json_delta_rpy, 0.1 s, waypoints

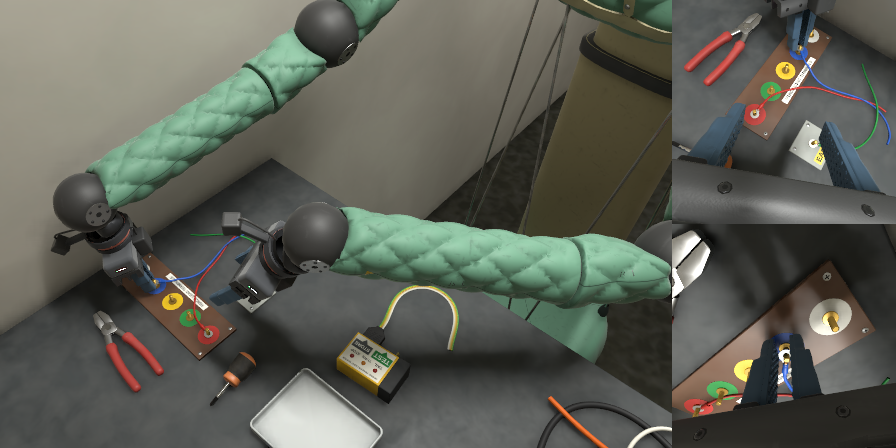R 963 -237 807, -16 7 -98, -31 -95 -2, 12. L 870 -67 918, 37 -58 -72, -85 -52 -2, 70. Camera 1057 433 1585, -42 -54 -73, -79 61 0

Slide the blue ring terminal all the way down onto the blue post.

{"right": {"position": {"x": 0.0, "y": 0.0, "z": -2.0}, "rotation": {"roll": -0.2, "pitch": -0.5, "yaw": -0.1}, "grip": 0.00}, "left": {"position": {"x": -0.1, "y": -0.2, "z": -0.1}, "rotation": {"roll": -0.2, "pitch": 0.1, "yaw": -0.2}}}
